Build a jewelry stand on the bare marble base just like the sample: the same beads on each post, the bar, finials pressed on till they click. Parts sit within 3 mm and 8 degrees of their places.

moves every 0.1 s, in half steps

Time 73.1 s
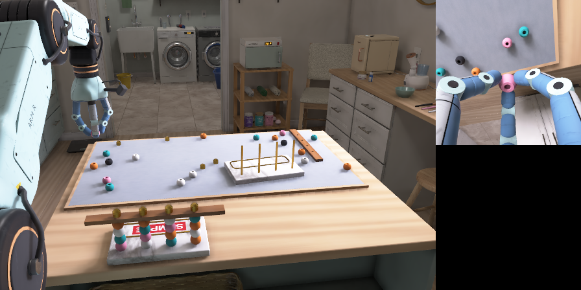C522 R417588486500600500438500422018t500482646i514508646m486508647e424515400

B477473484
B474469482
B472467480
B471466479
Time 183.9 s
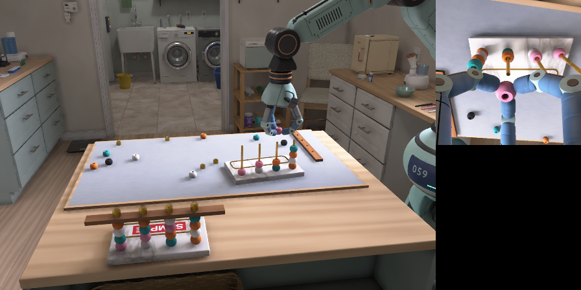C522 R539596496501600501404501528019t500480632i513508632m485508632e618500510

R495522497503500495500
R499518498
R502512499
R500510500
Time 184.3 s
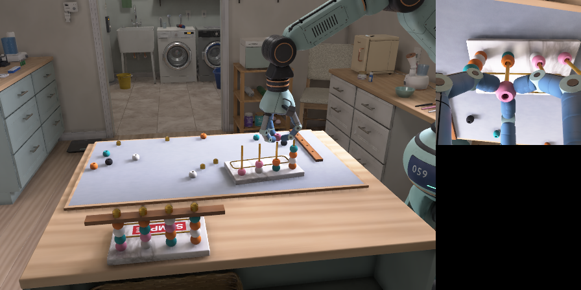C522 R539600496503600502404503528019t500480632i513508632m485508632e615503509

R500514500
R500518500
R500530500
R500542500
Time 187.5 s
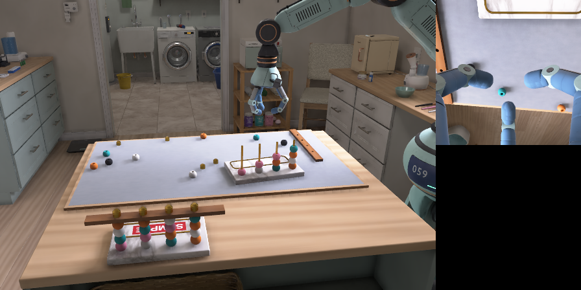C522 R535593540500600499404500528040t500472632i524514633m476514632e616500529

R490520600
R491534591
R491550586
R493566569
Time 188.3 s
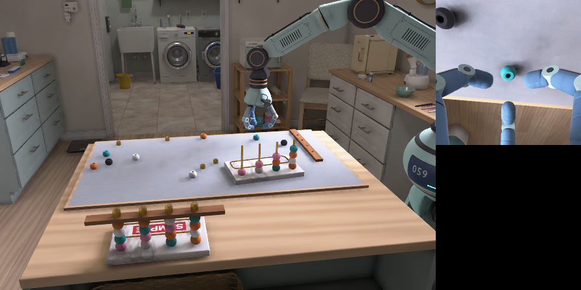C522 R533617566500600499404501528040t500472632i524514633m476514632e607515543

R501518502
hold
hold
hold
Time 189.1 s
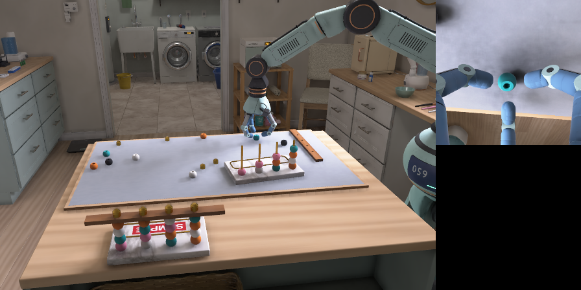C522 R532624567500600500404500528040t500472632i524514633m476514632e605519544

R500524500
R502516499
R502508499
hold
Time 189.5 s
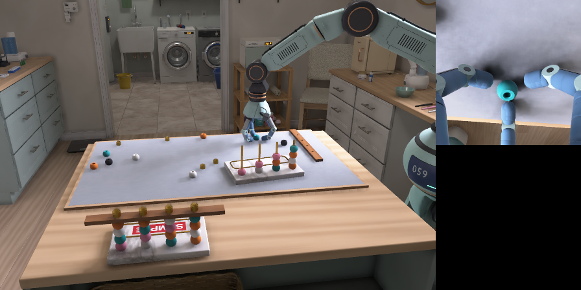C522 R532627567500600500404500528040t500472632i524514633m476514632e604521544

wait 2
Rt500506500i496497500m504498500
hold
Ri496498500m504498500
Rt500503500i495498500m504497500
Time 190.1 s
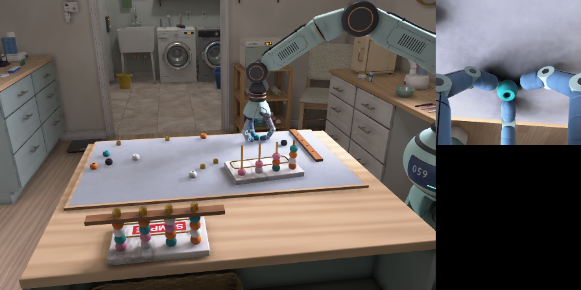C522 R532627567500600501404500528030t500478632i521512633m480512632e604521544

Ri496498500m504497500
Rt500502500i496497500m504498500
Rt500503500i496497500m504498500
Rt500504500i496497500m504498500
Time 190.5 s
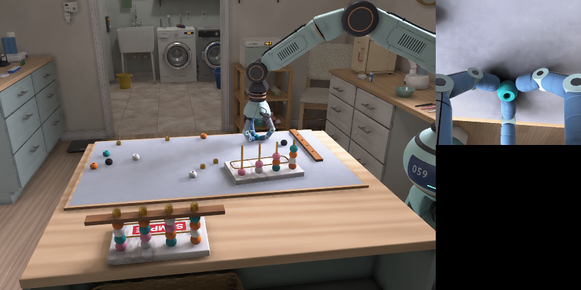C522 R532627567500600501404500528021t500481633i516509633m484509632e604521544

Rt500504500i495498500m504498500
Rt500500499i498499499m501499499
Rt500501498i496498497m503498497
hold
hold
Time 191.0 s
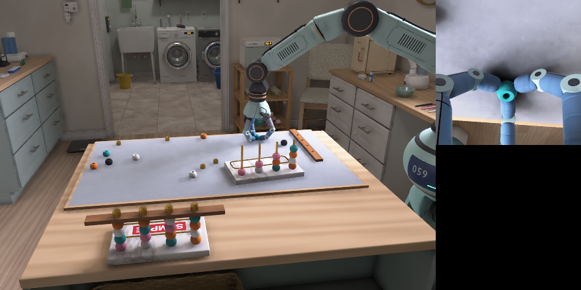C522 R532627567500600501404500528019t500481632i514508633m485508632e604521544

Rm503499499
R499492498
R498476494
R498464478
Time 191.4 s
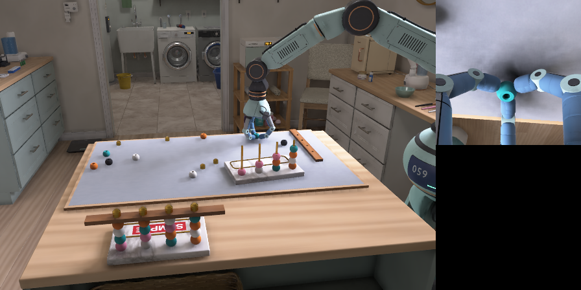C522 R532625566500600501404500528019t500481632i514508632m485509632e605520544

R498458456
R495458435
R492464419
R492466409499500498500
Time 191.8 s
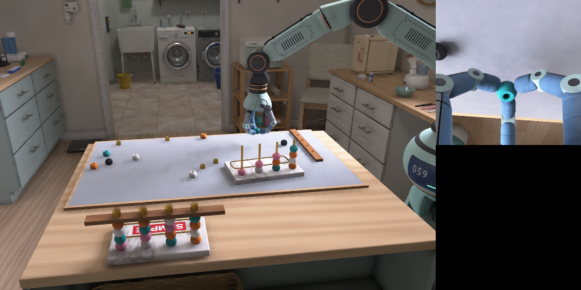C522 R531616553500600501404500528019t500481632i514508632m485509632e607514536

R492466407
R492466407
R494468408
R492468407
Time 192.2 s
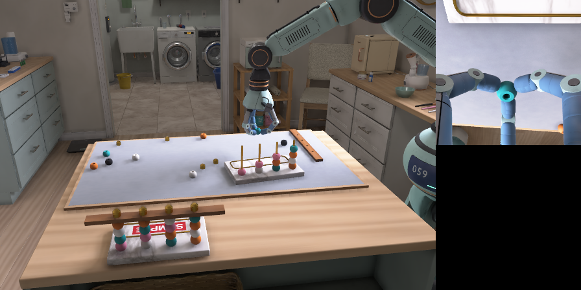C522 R529609532500600501404500528019t500481632i514508632m485509632e608510526

R494468405
R492468407
R491466408
R492468409
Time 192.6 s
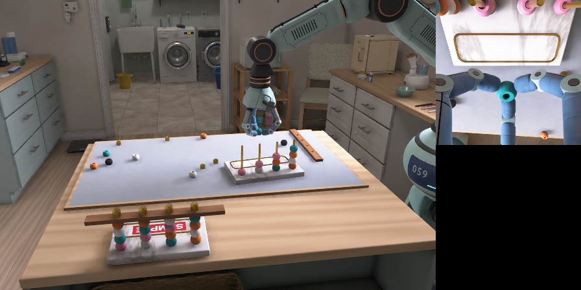C522 R528602512500600501404500528019t500481632i514508632m485509632e609509517

R493470414
R494474428
R495480443
R497488461
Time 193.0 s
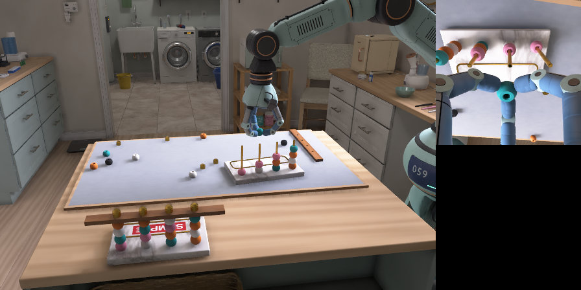C522 R526596496500600501404500528019t500481632i514508632m485509632e609511509

R499494483i498498498m503498498
hold
hold
hold
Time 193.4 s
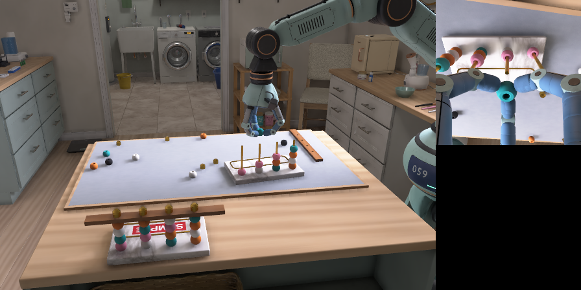C522 R526595493500600501404500528019t500481632i515508632m485508632e609511508

R500512497498502501500
R501522494
R502522496500500500500
R502518499
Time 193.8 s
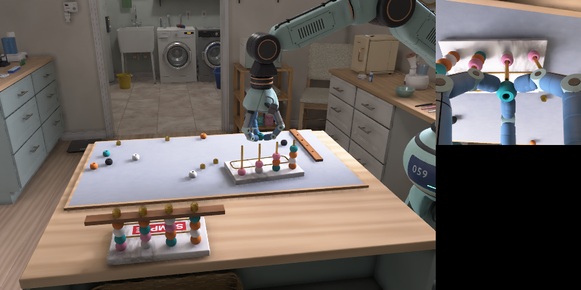C522 R526598493500600500404500529019t500481632i515508632m485508632e609512508

R500514500
R500512500
R500512500
R500518500
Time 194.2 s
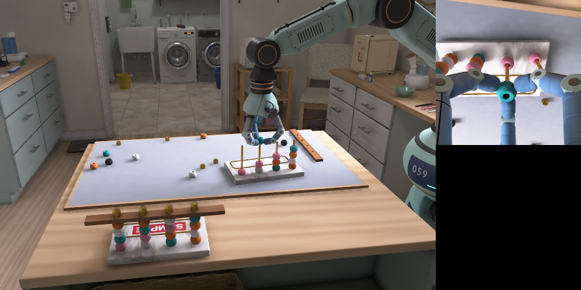C522 R526601493500600500404500528019t500481632i515508632m485508632e608513508

R500530500
R500542500
R500548500
R500546500
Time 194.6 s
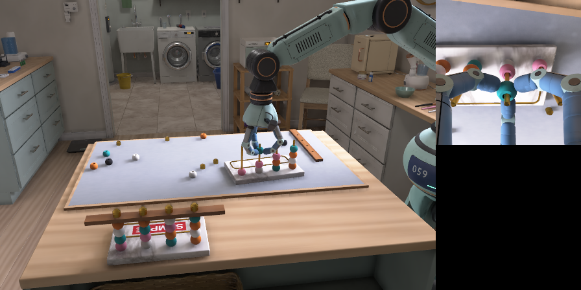C522 R526610492500600500404500528019t500481632i515507632m485508632e606516508

R500532500
R500516500
R500506500
hold
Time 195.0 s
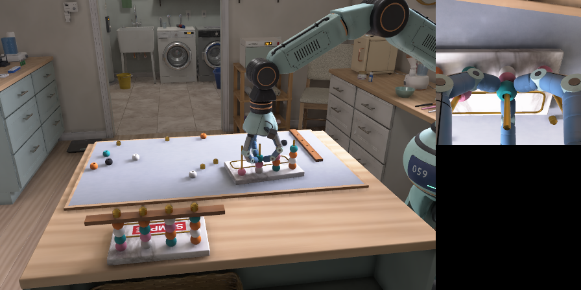C522 R527615492500600500404500528019t500481632i515507632m485508632e605518507

hold
Ri498499499
Rt500501500i499500500m501499500
Rt500499500i501501500m499501500
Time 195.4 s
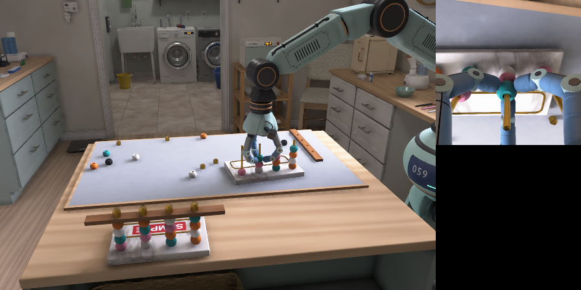C522 R526615492500600500404500528019t500481632i515508632m485508632e605518507

Rt500496500i503502500m497502500
Rt500494500i505502500m495503500
Rt500491500i509505500m492505500
Rt500494500i507505500
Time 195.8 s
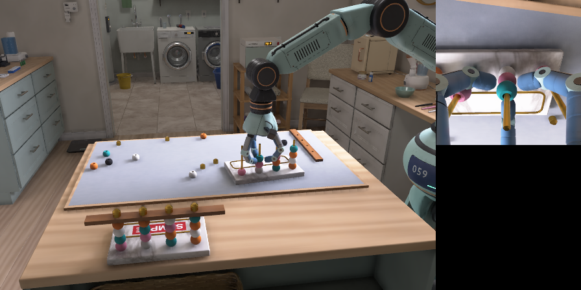C522 R526615492500600500404500528031t500475632i520510632m480511632e605518507

Rt500497500
R500496500
R500472500
R501442502
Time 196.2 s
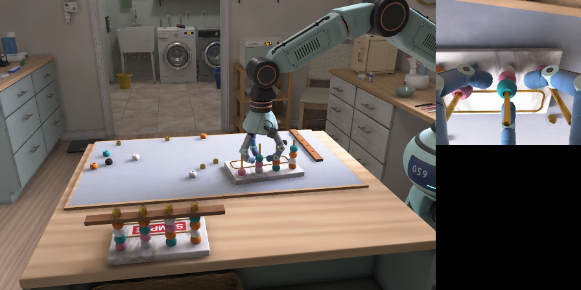C522 R526612492500600500404500528040t500472632i524514632m476514632e606516507

R504418505
R510408510500498500500
R530420532499494498500
R551438554499492498500
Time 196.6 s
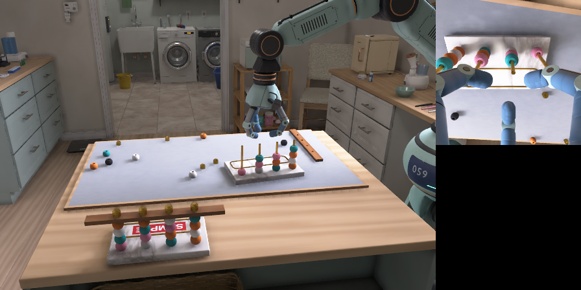C522 R530594496500600500404500526040t500472632i524514632m476514632e612506510

R565464569502490499500
R571484577502488499500
R575496578502488499500
R574498577502488499500
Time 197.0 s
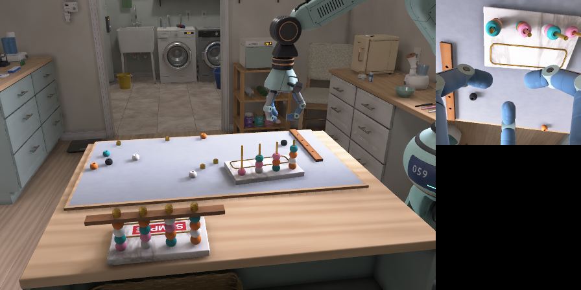C522 R545589512499600500402499518040t500472632i524514632m476514632e625492517

R573500580502488499500
R573500580500490497500
R573500580500490497500
R572500578502488499500
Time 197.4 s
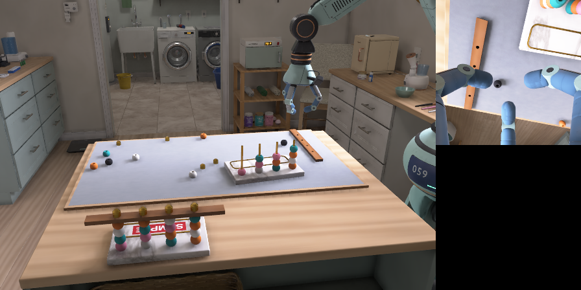C522 R561589529500600499400500510040t500472632i524514632m476514632e636483524

R574500577502488499500
R574500577502488499500
R573500580502488499500
R572500578502490499500
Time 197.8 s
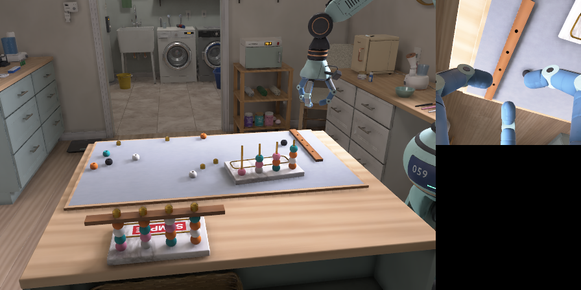C522 R577589546499600499400499500040t500472632i524514632m476514632e647477529

R571500577502490499500
R566502570502490499500
R551508554502492499500
R535514538502494499500
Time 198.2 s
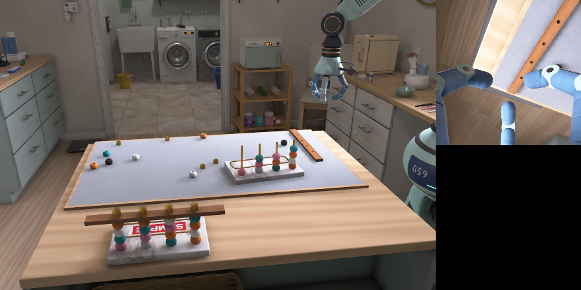C522 R591590561499600499400499493040t500472632i524514632m476514632e655475532

R516510520
hold
hold
hold
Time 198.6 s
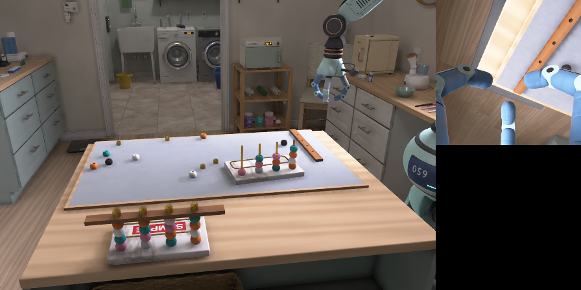C522 R593591564500600500400500492040t500472632i524514632m476514632e655475533

R500500500
B499499501
B497496504
B494493507
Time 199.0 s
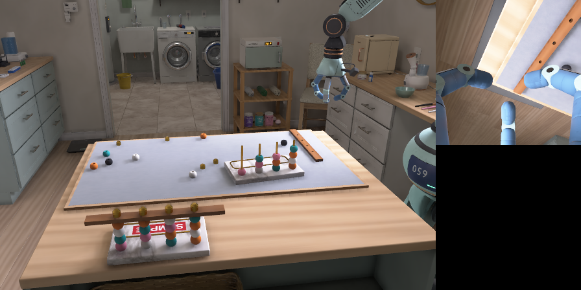C522 R593591564500600500400500491040t500472632i524514632m476514632e655475533

B492490510
B490487513
B488484515
B487481517
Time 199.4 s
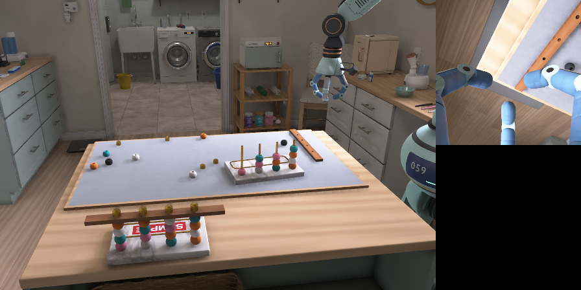C522 R593591568500600500401500487040t500472632i524514632m476514632e656475539

B485479520
B483476523
B481474525
B479472527
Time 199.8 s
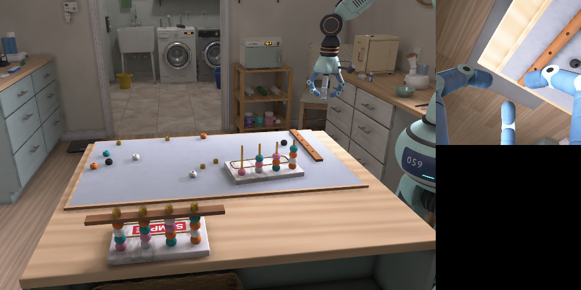C522 R593591575500600500402500480040t500472632i524514632m476514632e657475550

B478470529
B477468531
B475466533
B474465534
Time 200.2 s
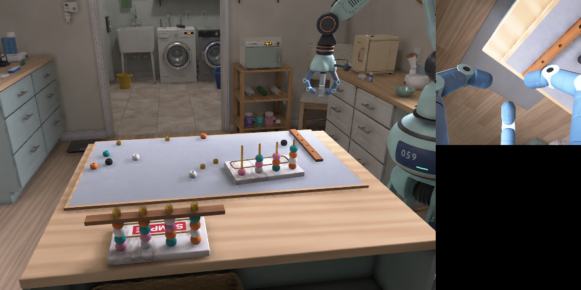C522 R591591583500600500404500470040t500472632i524514632m476514632e658475564

B473463535
B473462536
B473461537
B472461538
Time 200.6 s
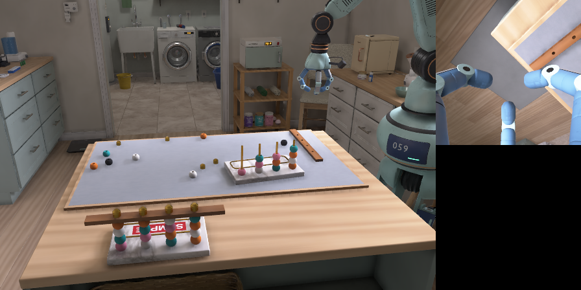C522 R588591593500600500408500460040t500472632i524514632m476514632e657475581

B471460539
B471460539
B471459538
B472460537
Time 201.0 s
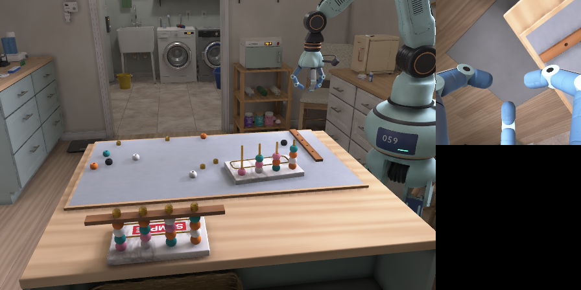C522 R584591603500600500414500449040t500472632i524514632m476514632e654475599

B472460538
B472461538
B473462536
B474463535
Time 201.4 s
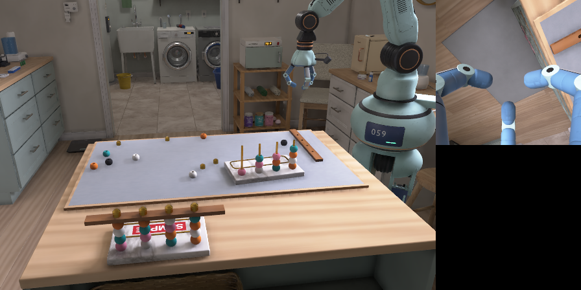C522 R579591612500600500420500440040t500472632i524514632m476514632e649475616

B474465534
B475467532
B477468531
B478470529
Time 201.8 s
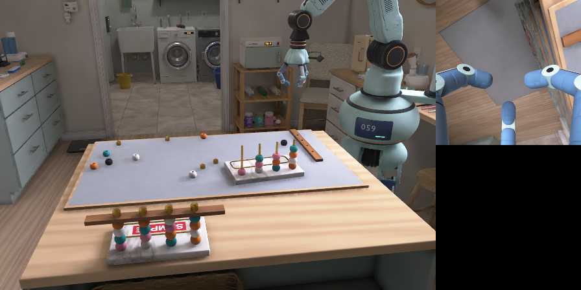C522 R574591619500600500426500432040t500472632i524514632m476514632e643475631

B480472527
B481474525
B483476523
B484479521
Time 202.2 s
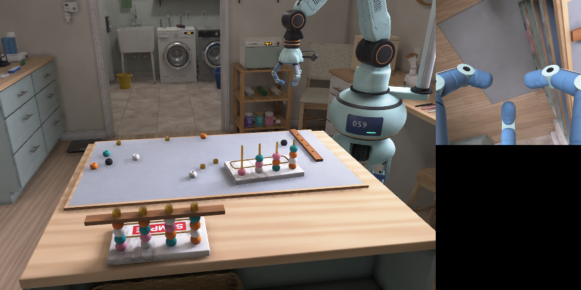C522 R570591624500600500432500427040t500472632i524514632m476514632e637475641

B486482518
B488484515
B490487513
B492490510
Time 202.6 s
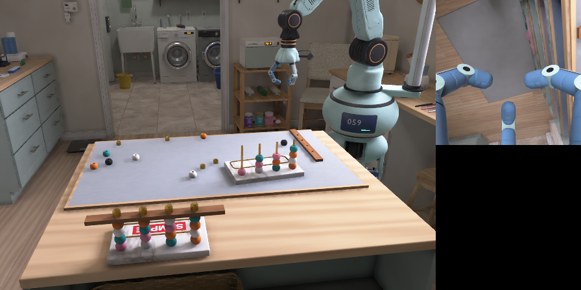C522 R567591627500600500435500424040t500472632i524514632m476514632e633475648

B495493507
B497495504
hold
hold
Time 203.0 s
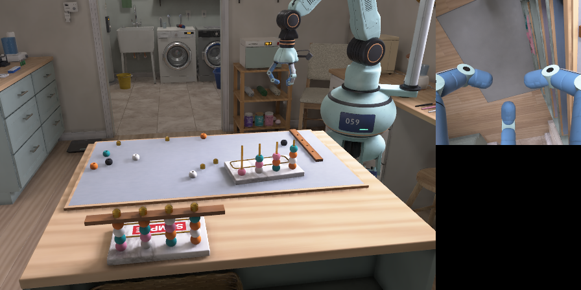C522 R566591628500600500436500423040t500472632i524514632m476514632e632475649

hold
hold
B500499501
B500497502
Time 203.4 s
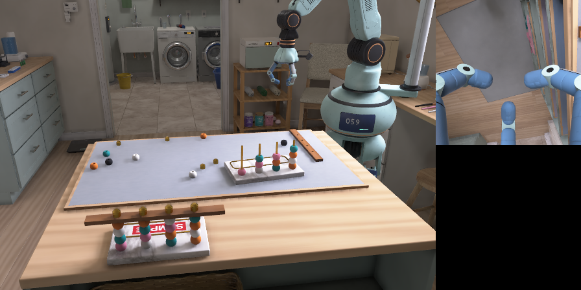C522 R566591628500600500436500423040t500472632i524514632m476514632e632475649

B500494503
B501492504
B501490505
B501489506
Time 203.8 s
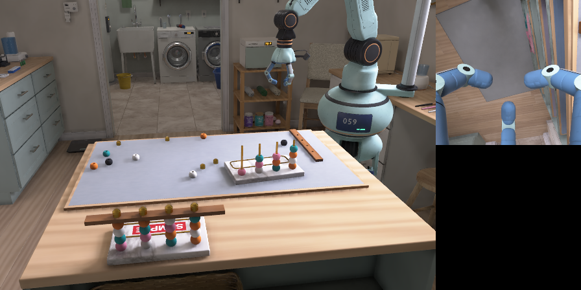C522 R563591627500600500437500422040t500472632i524514632m476514632e629475650

B501487507
B501485508
B501482509
B502481510
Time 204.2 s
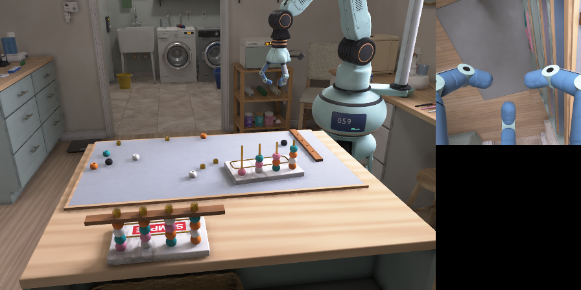C522 R557591627500600500439500421040t500472632i524514632m476514632e623475651

B502480511
B502477512
B502475513
B502474514
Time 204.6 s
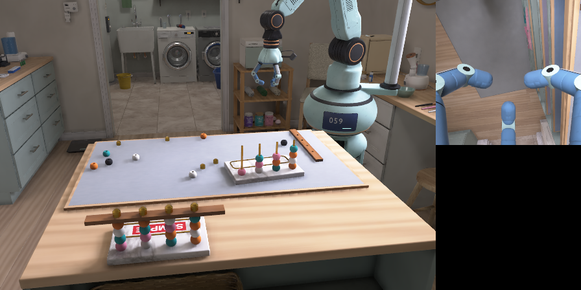C522 R549591625500600500442500418040t500472632i524514632m476514632e613475652

B502473515
B503471516
B503470516
B503468517
